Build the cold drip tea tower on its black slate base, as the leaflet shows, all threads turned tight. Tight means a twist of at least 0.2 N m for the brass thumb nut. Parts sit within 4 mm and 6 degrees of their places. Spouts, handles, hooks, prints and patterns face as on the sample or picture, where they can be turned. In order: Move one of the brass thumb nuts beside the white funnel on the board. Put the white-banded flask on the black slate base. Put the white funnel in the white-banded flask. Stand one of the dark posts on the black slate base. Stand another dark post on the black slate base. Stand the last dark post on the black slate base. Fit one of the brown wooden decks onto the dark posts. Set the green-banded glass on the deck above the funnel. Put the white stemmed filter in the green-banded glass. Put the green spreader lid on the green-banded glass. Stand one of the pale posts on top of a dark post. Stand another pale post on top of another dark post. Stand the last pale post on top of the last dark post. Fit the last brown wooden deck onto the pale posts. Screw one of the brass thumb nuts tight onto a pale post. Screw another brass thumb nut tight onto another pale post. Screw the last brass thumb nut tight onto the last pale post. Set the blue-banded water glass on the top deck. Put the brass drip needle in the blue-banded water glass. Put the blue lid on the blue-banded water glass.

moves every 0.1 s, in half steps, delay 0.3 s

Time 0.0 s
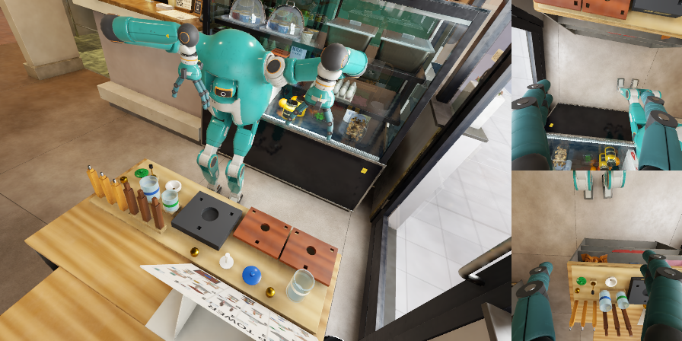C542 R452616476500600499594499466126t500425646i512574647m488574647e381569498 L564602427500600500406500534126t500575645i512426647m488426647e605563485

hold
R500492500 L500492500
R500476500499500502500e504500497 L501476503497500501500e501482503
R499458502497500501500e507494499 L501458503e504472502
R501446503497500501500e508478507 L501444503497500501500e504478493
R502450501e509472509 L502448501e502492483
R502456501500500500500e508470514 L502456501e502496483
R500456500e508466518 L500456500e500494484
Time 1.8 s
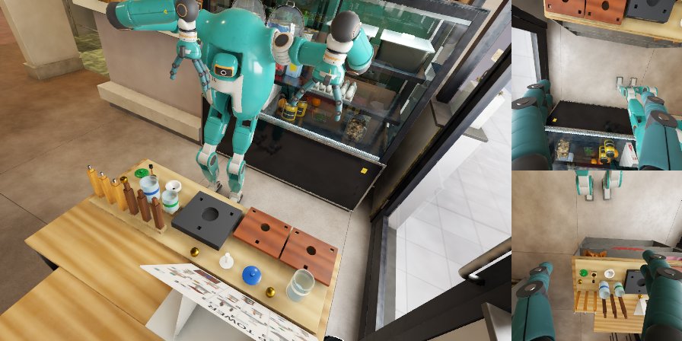C542 R452597476500600500594500466126t500425646i512574647m488574647e385559505 L564583426500600500406500534126t500575645i512426647m488426647e605557480

B507508502
B512512502
B517517503
B520521504
L502500496 B523525505
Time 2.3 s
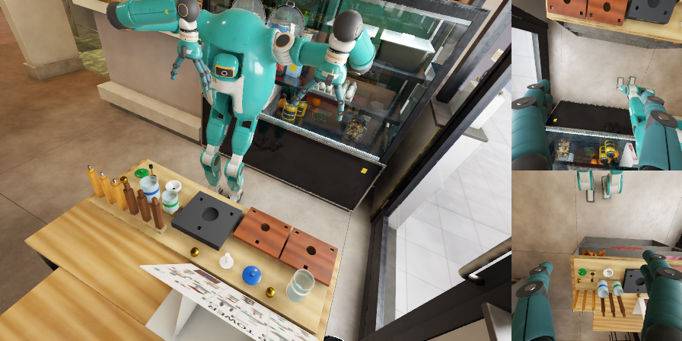C542 R454597474500600499594499467126t500425646i512574647m488574647e386559503 L565582425501600500406501533126t500575645i512426647m488426647e606557478

B526528506
B529530506
B531532507
B533535507
B534537507
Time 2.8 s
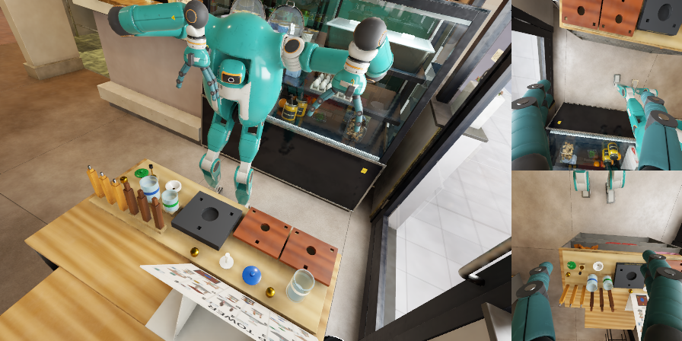C542 R462597459500600499595499468126t500425646i512574647m488574647e395559486 L575582411501600500405501532126t500575645i512426647m488426647e615557465

B535537507
B535537508
B535537508
B534536507
B532535507
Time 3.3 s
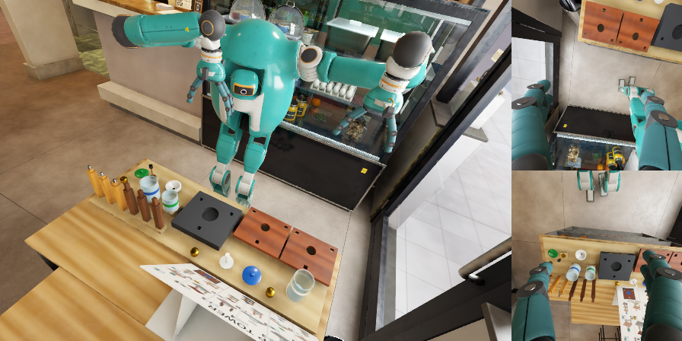C542 R479597431500600499596500471126t500425646i512574647m488574647e409559460 L593582387500600500404500529126t500575645i512426647m488426647e629557444

B531533507
B529530506
B526527505
B523524505
B520521504
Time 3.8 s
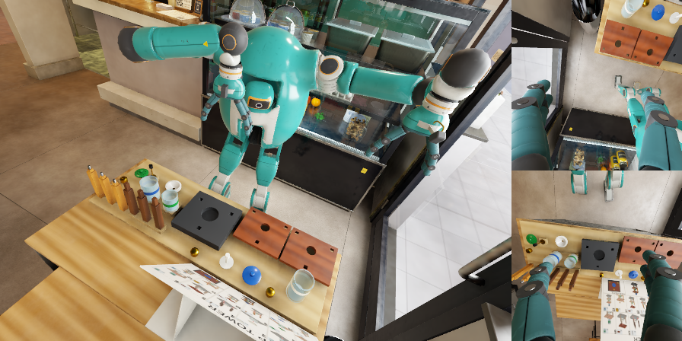C542 R494597407500600499596500474126t500425646i512574647m488574647e424559433 L609582367500600500404500526126t500575645i512426647m488426647e645557424

B516517503
B512513503
B508509502
hold
hold
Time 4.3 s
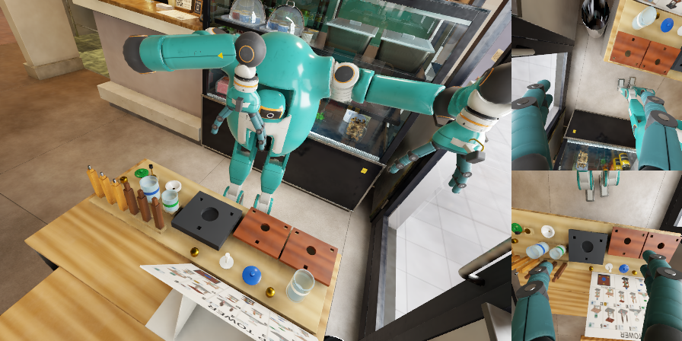C542 R504597393500600500597500475126t500425646i512574647m488574647e434559416 L620582354500600500403500525126t500575645i512426647m488426647e655557411

hold
hold
hold
R498508492t500501500i500499500m500499500 L494508494500496500500t500498500i500502500m500502500
R490518485500502500500t500510500i500490500m500490500e492494507 L483518493500490500500t500490500i500510500m500510500e497500494
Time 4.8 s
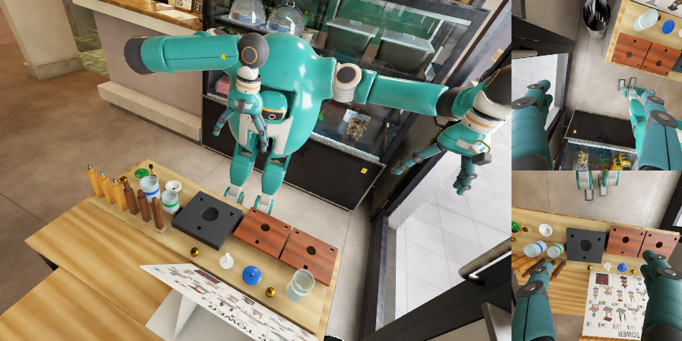C542 R505597392500600499597500475126t500425646i512574647m488574647e436559414 L621582353500600500403500525126t500575645i512426647m488426647e657557409

R480536471500504500500t500512500i500488500m500488500e485494510 L467532485500482500500t500488500i500512500m500512500e492498489
R472550455500504500500t500511500i500489500m500489500e485512508 L455544478500474500500t500489500i500511500m500511500e485500481
R464566444500506500500t500508499i500490499m500490499 L446558473500468500500t500492500i500511500m500511500e482506474
R461572438500506500500t500507500i500489500m500489500 L443560471499464502500t500493500i500510500m500510500e477516467
R460574435500506500500t500506500i500489500m500489500 L440562472499462502500t500494500i500504500m500504500
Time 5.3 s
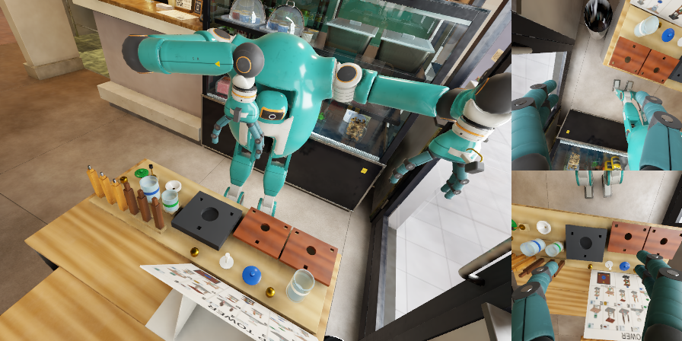C542 R502603386500600499596500473111t500435646i512563647m488563647e434558415 L616587350501600500401501515112t500565646i512436647m488436647e656557408

R461576438498506499500t500506500i500488500m500488500 L443562471500462500500t500494500i500504500m500504500
R461576438497506501500t500507500i500489500m500489500 L443562471500464500500t500502500
R459576437499508502500t500507500i500489500m500489500 L441564470499464502500t500492501i500511500m500511500
R463578439500508500500t500508500i500488500m500488500 L441562470499464502500t500498500i500502500m500502500
R465582442498506499500t500509500i500495500m500495500 L441562470500462500500t500493500i500505500m500505500
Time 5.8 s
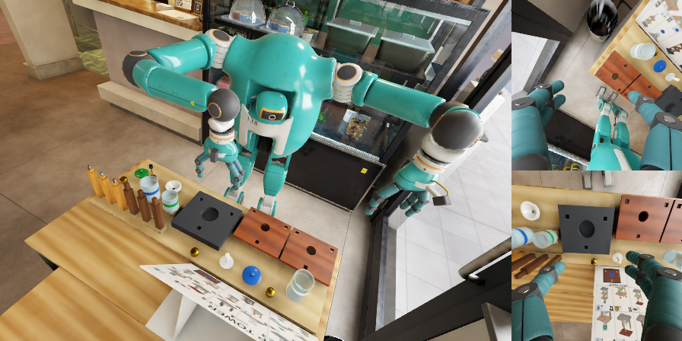C542 R493621371501600500595499468089t500444646i512550647m488550647e432569415 L602603343501600500401501483093t500556646i512445647m488445647e648563398

R467588448498506499500t500509500i500495500m500495500 L440562472500462500500t500501499i500496500m500496500
R470590451497508501500t500509500i500497500m500497500 L440562472499464502500
R476592460497508501500t500509500 L441562470499464502500
R481594472500506500500t500506499i500493499m500493499 L443564471500464500500
R489584483500504500500t500502500i500499500m500499500 L443564471498464499500
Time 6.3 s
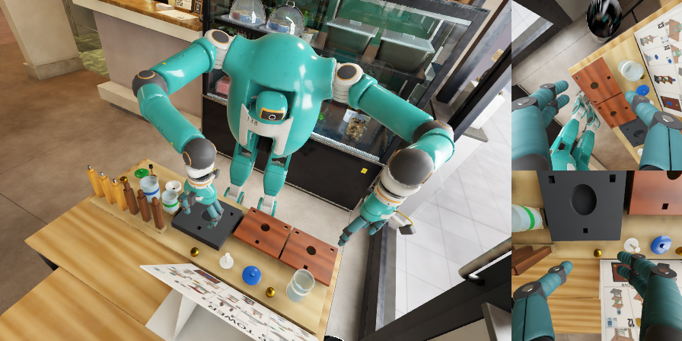C542 R482646353501600500592499461063t500457646i512537647m488537647e436580414 L584622334500600501415501447084t500552646i512450647m488450647e636574387

R496568491497504501500t500507499i500495499m500495499 L443562471498464499500
R497546496t500501500i500502500m500502500 L444560474500464500500
R500528500t500501500 L447560476499466502500
R500512500 L457552479497472501500
R500504500 L470542484500478500500
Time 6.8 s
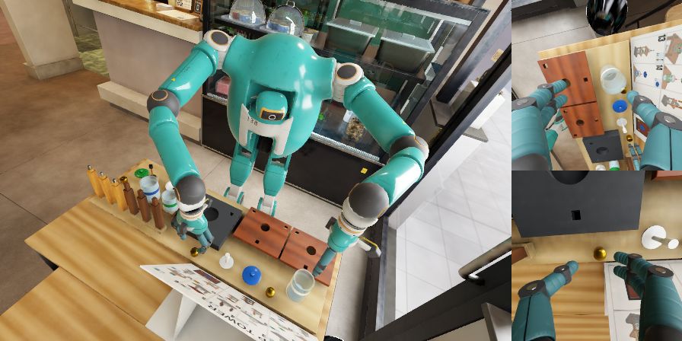C542 R478667347500600500590500457051t500464645i512532647m488532647e445592413 L570638326501600500436501423088t500553646i512448647m488448647e620584380

L484530491500486500500
L494522499
L502512501
hold
R500500500 L500500500
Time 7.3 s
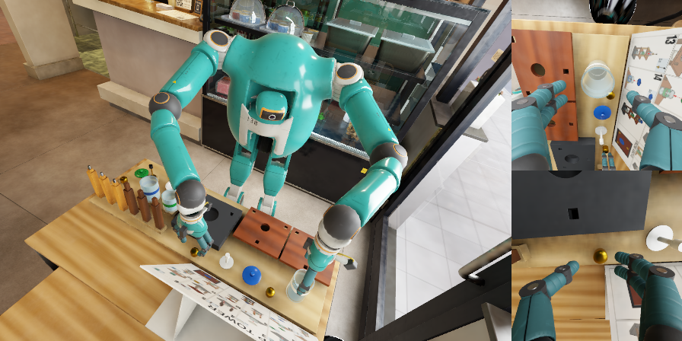C542 R478671347500600499590499457051t500465645i512534646m488534646e446594413 L559651321501600500456501410088t500553646i512448647m488448647e608590377

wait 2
R504512497t500505500i500495500m500495500
R506522497501502498500
R504528497t500505500
R501528498500500500500t500505500i500495500m500495500
R500524500t500505500i500495500m500495500
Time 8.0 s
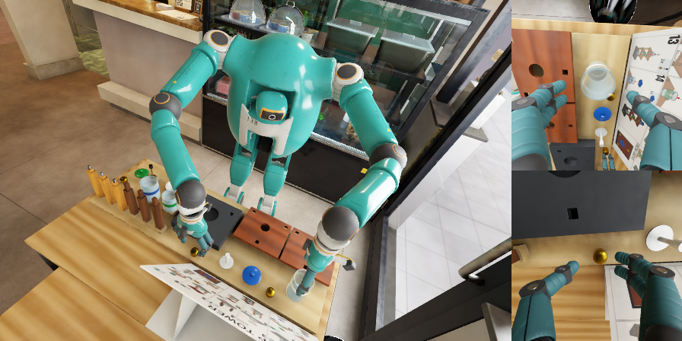C542 R478672346500600499590499457050t500466645i512533646m488533646e447595413 L559652321501600500456500410088t500553646i512448647m488448647e608591378

R500516500t500505500i500495500m500495500
Rt500505500i500495500m500495500
Rt500505500i500495500m500495500
Rt500505500i500495500m500495500
Rt500505500i500495500m500495500
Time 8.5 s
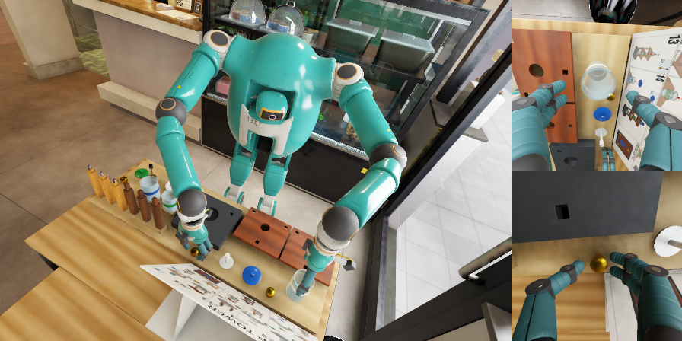C542 R479678346501600500590499456036t500473645i512527646m488527646e450598413 L559652321501600500456500410088t500553646i512448647m488448647e608591378

Rt500505500i500495500m500495500
Rt500505500i500495500m500495500
Rt500501500i500495500m500500501
Rt500501500i500499500m500499500
Rt500506498i500497499m500496499
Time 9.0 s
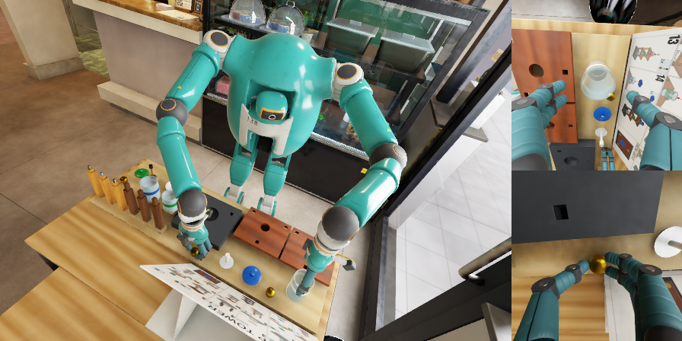C542 R479678346501600500590499456021t500481646i512519646m488519647e451598413 L559652321501600500456500410088t500553646i512448647m488448647e608591378

Rt500511496i500494498m500492497
R500498500
R500490500500502500500i500493497m500492497
R500476500500506500500
R498456508500516500500
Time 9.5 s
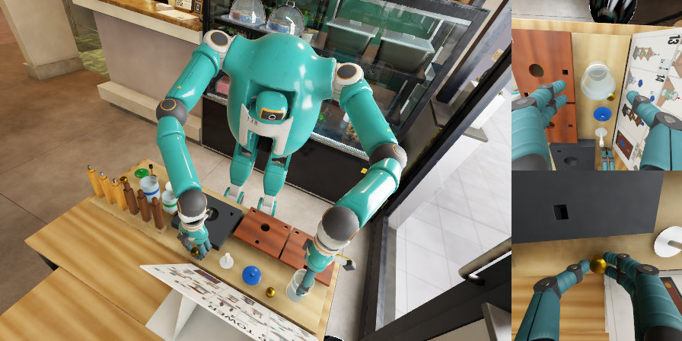C542 R479678346501600499590499456018t500482646i512517647m488518647e451598413 L559652321501600500456500410088t500553646i512448647m488448647e608591378

R495440518500524500500i500494498
R490444540500530500500t500511496i500493498m500491497e437472520
R484460562500534500500t500512496i500492498m500490497e425480532
R479482584501536498500t500513495i500491497m500489496e420494547
R477496597501536498500e421502557
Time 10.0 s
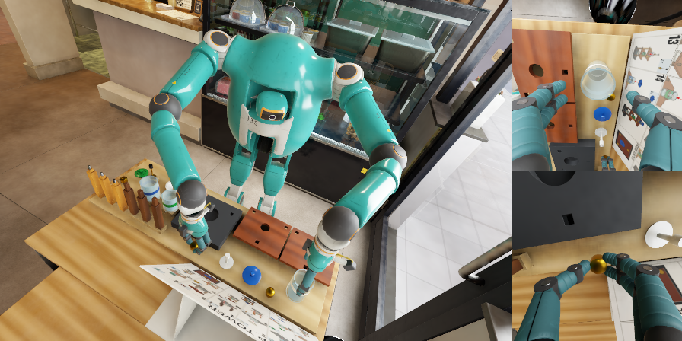C542 R478669348501600499584499446017t500483645i512516646m488518647e444595414 L559652321501600500456500410088t500553646i512448647m488448647e608591378

R474500602502536501500e425502562
R475502605503536499500e432502563
R476504603501534498500
R477502601500534500500
R476502603502534501500
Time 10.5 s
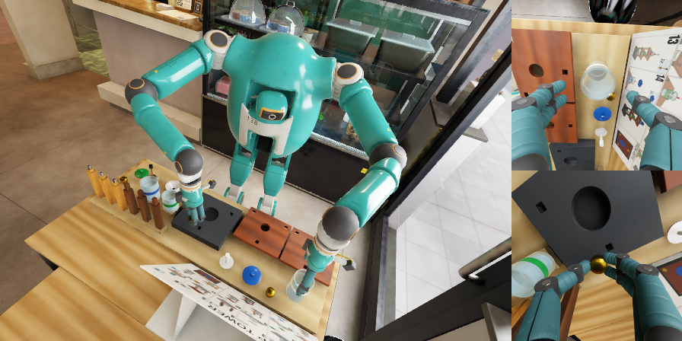C542 R473664368501600499565498424016t500484645i512516646m488518646e423592427 L559652321501600500456500410088t500553646i512448647m488448647e608591378

R476504603503534499500
R476508598501536498500
R479516589500536500500
R485530565502532501500
R492542539503526499500
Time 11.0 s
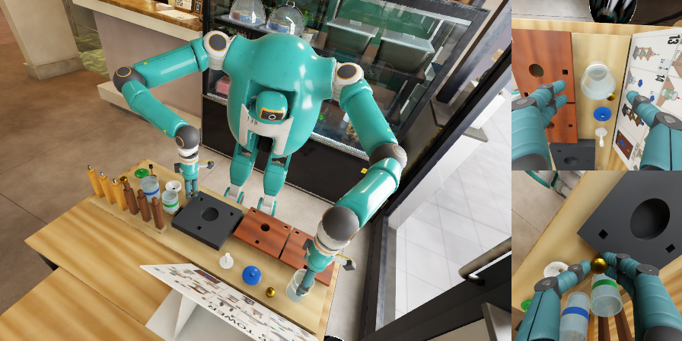C542 R465665399501600499533499406016t500484645i512516646m488518646e407592446 L559652321500600500456500410088t500553646i512448647m488448647e608591378

R495538518501516498500
R497526505
R500512500
hold
hold
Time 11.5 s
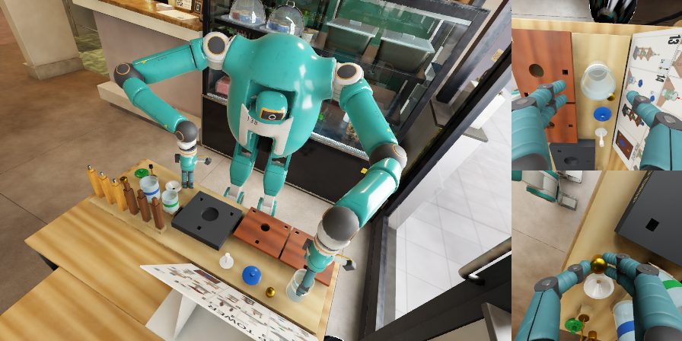C542 R461673415501600499507499400016t500484645i512516646m488518646e403595459 L559652321501600500456500410088t500553646i512448647m488448647e608591378

R500500500
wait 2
R504508502499500502500
R507518504496498503500
R505518503
R502512501
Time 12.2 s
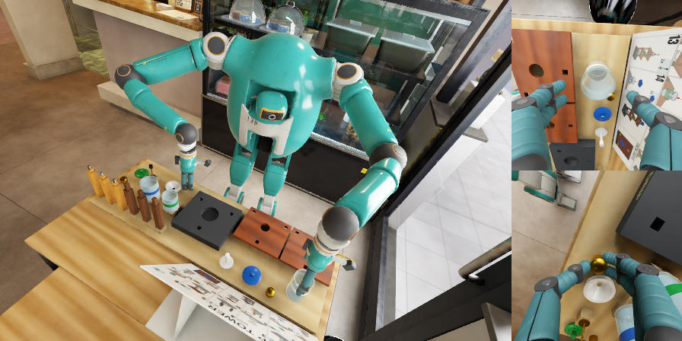C542 R461675415501600499507499400016t500484645i512516646m488518646e403596459 L559652321501600500456500410088t500553646i512448647m488448647e608591378

R500506500
R500504500
hold
hold
L502504496t500494500i500503500m500503500
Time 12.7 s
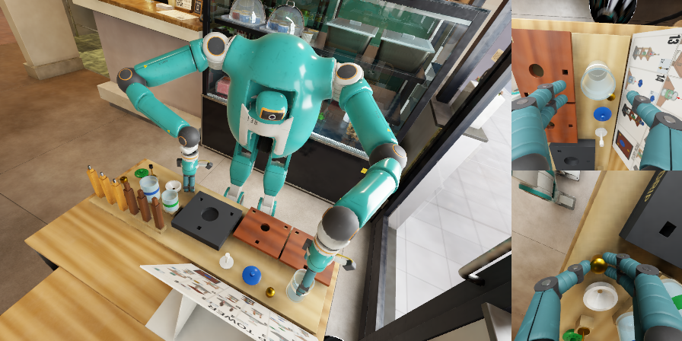C542 R462679415500600498508498400016t500484645i512516646m488518646e404599459 L559652321501600500456500410088t500553646i512448647m488448647e608591378

L504508493i500504500m500504500
L504514493
L502520496i500504500m500504500
L501530498t500496500i500504500m500504500
L500536500t500501500i500502500m500502500
L502530501t500496500i500505500m500505500
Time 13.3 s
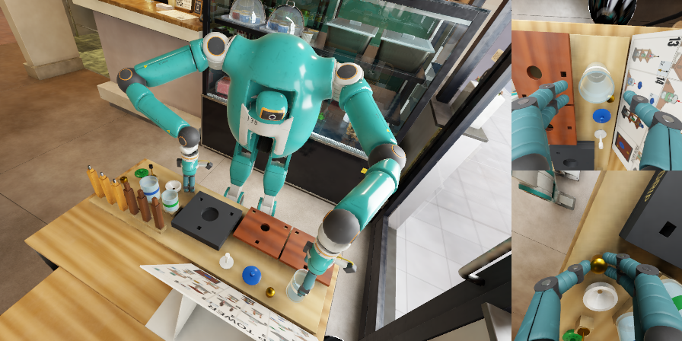C542 R462679415500600498508498400016t500484645i512516646m488518646e404599459 L560654320500600500456500410080t500548646i512451647m488451647e607591378

L500518500t500486499i500513499m500513499
Lt500498500i500503500m500503500
Lt500504500i500496500m500496500
hold
Li500495500m500495500
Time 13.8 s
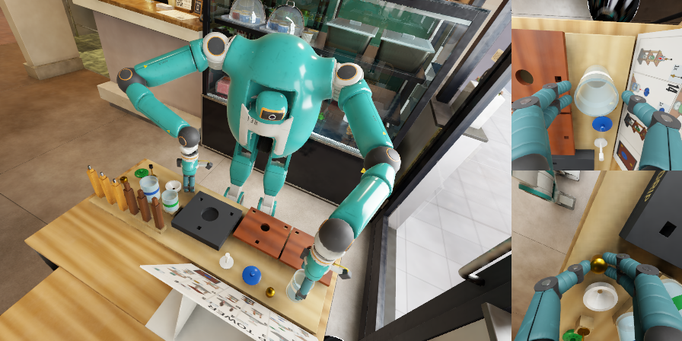C542 R462679415500600498508498400016t500484645i512516646m488518646e404599459 L560661320501600500456500410068t500543646i512458647m488458647e605594378

Rt500509497i500493498m500491498 Lt500495500i500505500m500505500
Rt500503499i500498499m500497499 Lt500495500i500505500m500505500
Rt500499500i500501500m500501500
Rt500498500i500502500m500502500 Lt500495500i500505500m500505500
Rt500497500i500503500m500503500 Lt500495500i500505500m500505500
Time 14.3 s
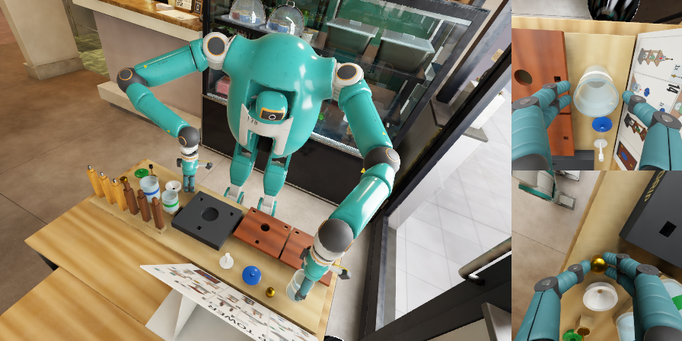C542 R462679415500600498508498400016t500484645i512516646m488518646e404599459 L560662320501600500456500410075t500546646i512455647m488455647e605595378

Rt500496500i500504500m500504500 Li500505500m500505500
Rt500491500i500509500m500508500 L500500500t500495500i500505500m500505500
Rt500493500i500507500m500506500 Lt500495500i500505500m500505500
Rm500503500 Lt500495500i500505500m500501500
Lt500498499i500502499m500502499
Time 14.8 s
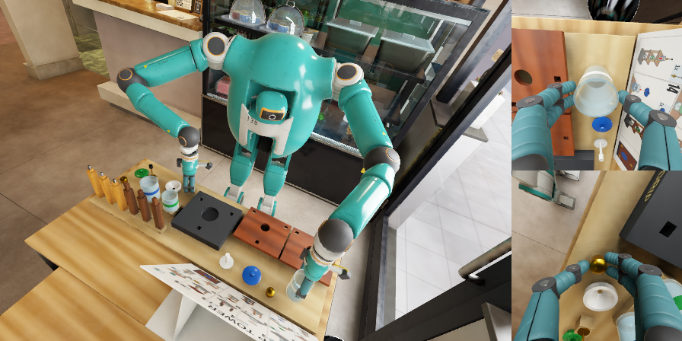C542 R462679415500600498508498400023t500480646i512519646m488521647e404599459 L560662320501600500456500410058t500538646i512463647m488463647e605595378

Lt500493499i500505499m500506499
Lt500488497i500509498m500510498
Lt500486497i500510498m500511498
Lt500486497i500511498m500512498
Lt500486497
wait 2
R499490502t500492500i500508500m500508500 L500490500
R499480502t500483500i500516500m500516500 L499476502
R498474504500498500500t500476500i500524500m500524500 L488458509
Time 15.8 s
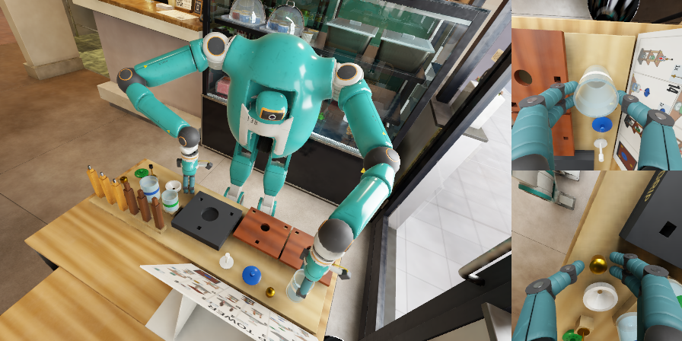C542 R462679415500600498508498400036t500473646i512526646m488526647e404599459 L560662320501600500456500410052t500535645i512466646m488465646e605595378

R493474508500494500500t500480500i500520500m500520500e489474503 L472448521
R481480517500484500500 L454450539
R470486525502474501500 L437458552
R464488519503468499500 L426472560
R460486506503466499500 L422486564
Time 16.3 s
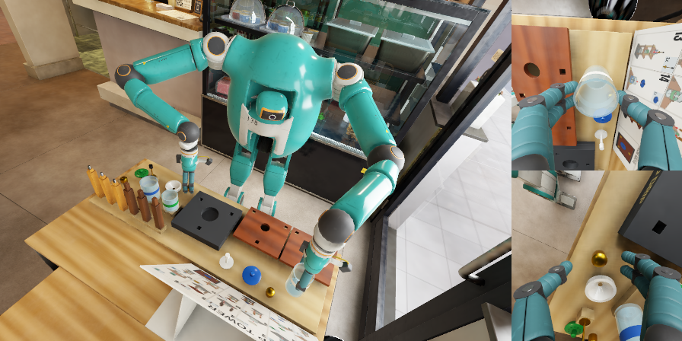C542 R462674416500600497509497400071t500455646i512543647m488543647e402595459 L558655321501600500456500410052t500535645i512466646m488465646e607591378

R459486487500466500500 L422496564
R458488473500466500500 L422498564
R463496471502468501500 L422498564
R472504476502472501500 L422500564
R485512485500482500500 L420500563
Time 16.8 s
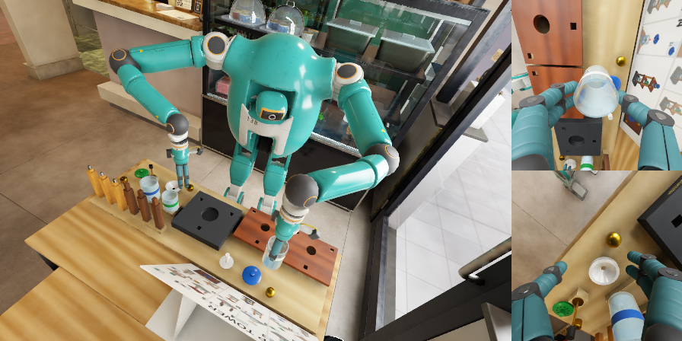C542 R452670418501600498539498408087t500447646i512552647m488551647e398585465 L538647338501600499456500410052t500535645i512466646m488465646e601592377

R496514495 L422500564e439516508
R500510500 L422500564
L422500564
L422502564
L423502563
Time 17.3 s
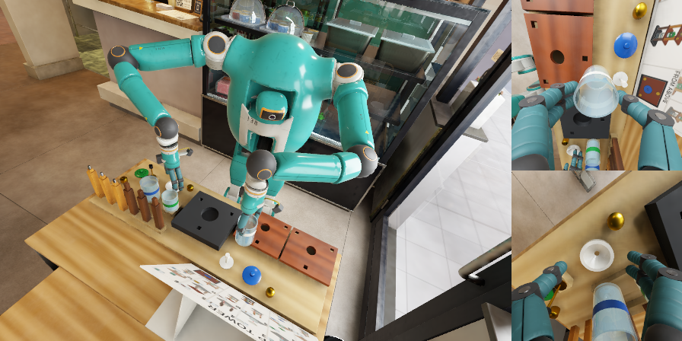C542 R446671413501600499557499418087t500447646i512552647m488551647e398584464 L516648356501600499456500410052t500535645i512466646m488465646e586595377

L430502557
L437504552
L450508541
L466510529
L482512515
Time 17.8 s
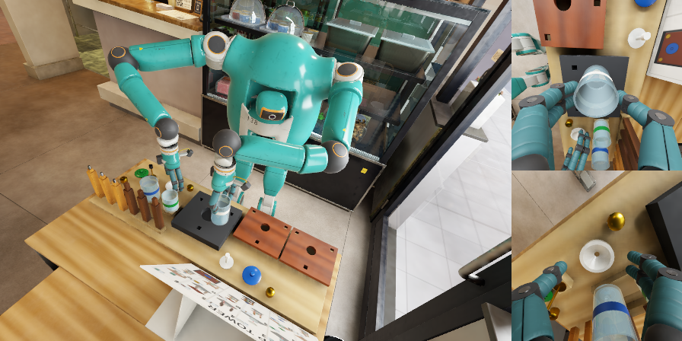C542 R446672413500600499556499417087t500447646i512552647m488551647e398584464 L494648372501600499456500410052t500535645i512466646m488465646e568596381

L494514503
L500510500
L500504500
hold
hold
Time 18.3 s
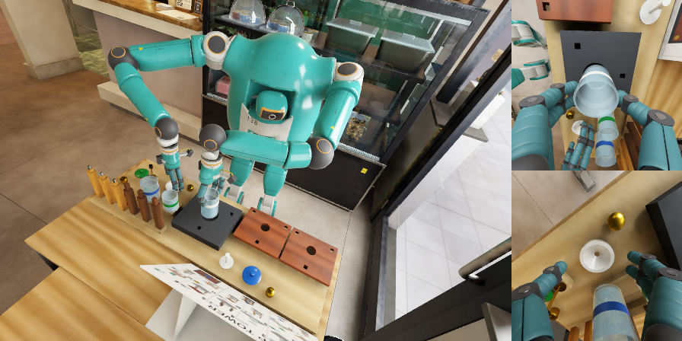C542 R446672413500600499556499417087t500447646i512552647m488551647e398584464 L486651379501600499456500410052t500535645i512466646m488465646e560597384

hold
L504506502502500501500
L504514505
L503514504
L500512500
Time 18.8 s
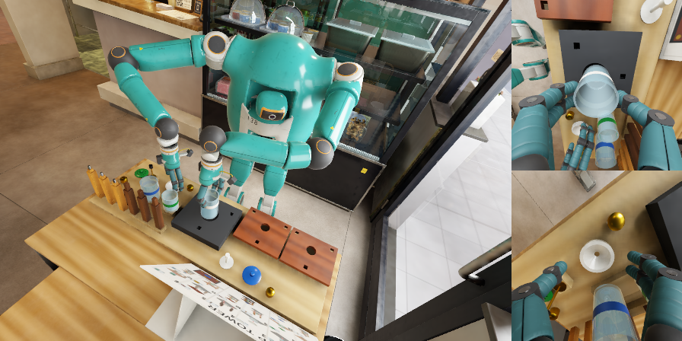C542 R446672413500600499556499417087t500447646i512552647m488551647e398584464 L486652379501600499456500410052t500535645i512466646m488465646e560598385

L500512500
L500514500
L500514500
L500512500
L500510500
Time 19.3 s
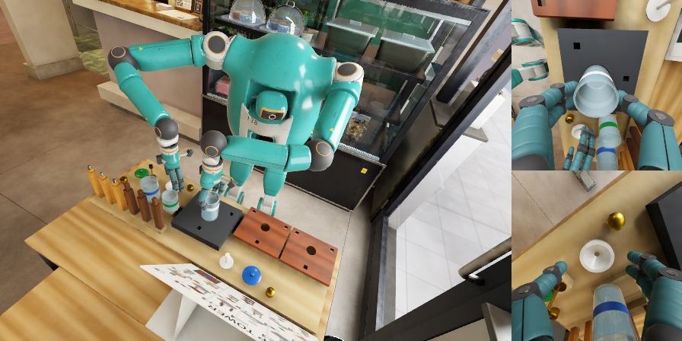C542 R446672413500600499556499417087t500447646i512552647m488551647e398584464 L486656380500600500456500410052t500535645i512466646m488465646e561600385

L500508500
hold
hold
R500510500t500505500i500496500m500497500 L500502500t500490498i500508499m500509499
R500522500501500498500t500506500i500495500m500496500 Lt500496500i500503500m500503500
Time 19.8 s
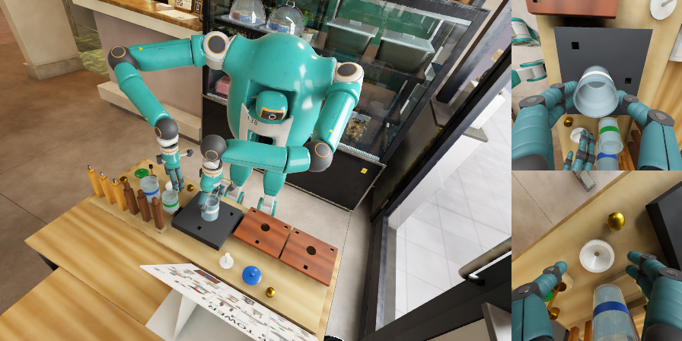C542 R446672413500600499556499417087t500447646i512552647m488551647e398584464 L486659380500600500456500410052t500534645i512466646m488465646e561601386

R500528500i500495500 Lt500501500i500499500m500499500
R500526500i500495500m500496500 Lt500502500i500498500m500498500
R500520500i500495500m500496500 Lt500503500i500497500m500497500
R500514500i500495500m500496500 Lt500504500i500496500m500496500
Rt500502500i500495500m500496500 Lt500509500i500492500m500492500
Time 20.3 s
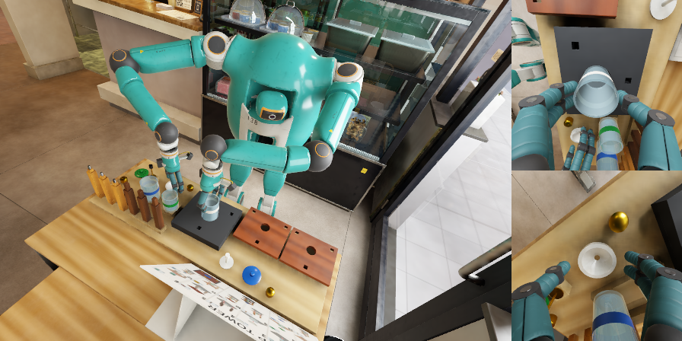C542 R446676413501600499556499417078t500452646i512547647m488548647e398586464 L486659380500600500456500410054t500536646i512465647m488464647e561601386

Rt500503500i500495500m500495500 Lt500507500m500494500
Rt500503500i500495500
Rt500503500i500495500m500495500
Rt500504500i500495500m500495500
Rt500504500i500495500m500495500
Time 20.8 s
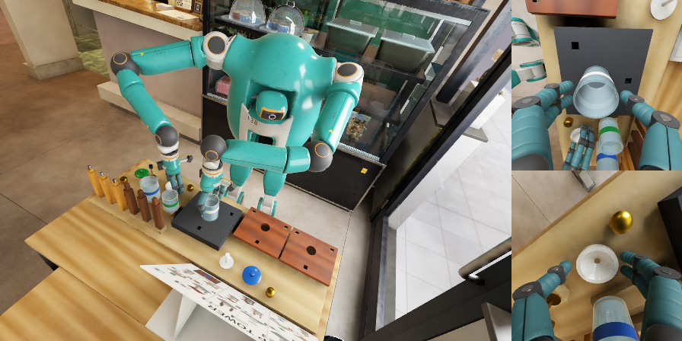C542 R446679413501600499556499417070t500455646i512541647m488542647e399588464 L487660380500600500456500410070t500544646i512458647m488457647e561601386

Rt500505500i500495500m500495500
Rt500505500i500495500m500495500
Rt500505500i500495500m500495500
Rt500505500i500499500m500495500
R500498500t500500499m500494500 L500498500t500504500i500496500m500496500
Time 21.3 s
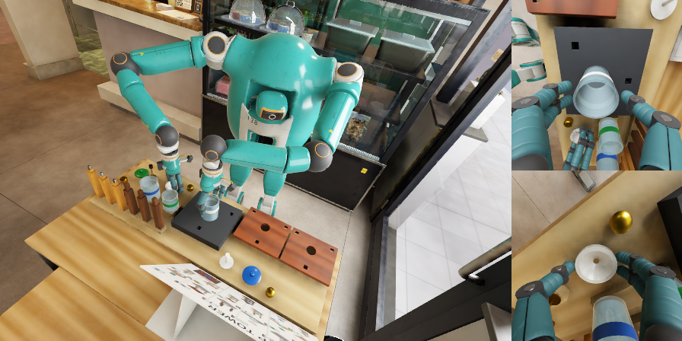C542 R446679413501600499556499417058t500460646i512534647m488536647e399588464 L487660380500600500456500410071t500545645i512456647m488457647e561601386

R500490500t500501500i500499500m500499500 L500490500t500513500i500487500m500487500
R501476498500504500500t500506499i500495499m500496499 L500478500t500517500i500480500m500480500
R504454497500508500500t500512498i500492498m500494498 L500468500t500526500i500474500m500474500
R507434495500514500500t500513498i500491498m500492498 L505464498t500521499i500484500m500484500
R519420483500520500500m500492498 L521478495t500513499i500488499m500488499
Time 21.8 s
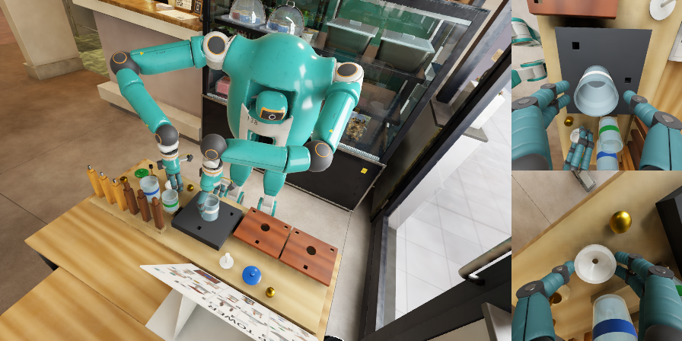C542 R446678413501600499556499417055t500461646i512533647m488532647e399588464 L486659380500600500456500410078t500548646i512453647m488453647e561601386

R532414474502522501500t500512498i500491498m500491498e503468470 L542496491
R549422461502524501500e514482449 L565512485t500501500e561522488
R561436451500524500500e525498434 L581522481
R570456443500524500500 L591526479
R576470439501522498500 L596528479
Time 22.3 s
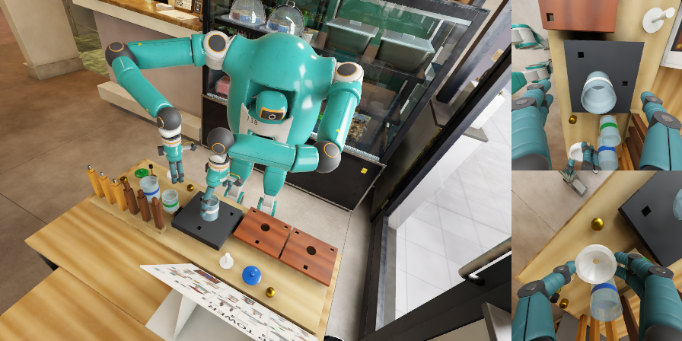C542 R451657409501600499542499409052t500463645i512532646m488532647e398580461 L493653378500600500456500410126t500575645i512426646m488426646e565599383

R580480437500520500500 L597532477501498498500
R578486436500520500500 L594532478
R574492440500518500500 L588530480
R567494448498516499500 L579528481
R552500460498514499500 L560526487
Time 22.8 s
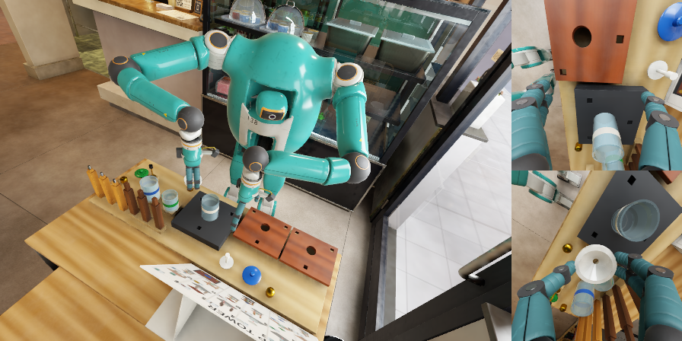C542 R469648394501600499523499403052t500463645i512532646m488531647e409583440 L516660373501600500457500410126t500575645i512426646m488426646e590604381

R536504472500512500500 L542524491
R518512485 L521520495
R506514494 L507518499
R500512500498500499500 L500512500
hold
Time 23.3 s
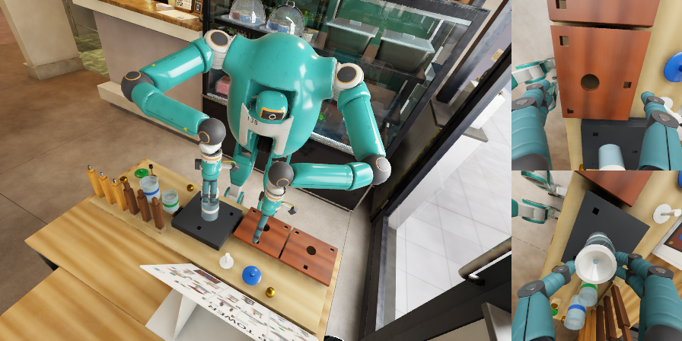C542 R486647382501600500508500400052t500463645i512532646m488531647e423587425 L535667369501600500457501410126t500575645i512426646m488426646e607606384

hold
hold
hold
R498508499501500498500
R499516497500500496500
R499516497500500496500
